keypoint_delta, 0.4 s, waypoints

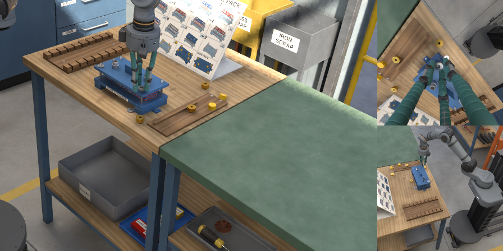R -68 846 1430, 0 100 0, -68 0 -73, 26. Base. Camera 1812, 6 57 82, 100 -10 0

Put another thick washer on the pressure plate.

R499502498493500492506500505 B500500500
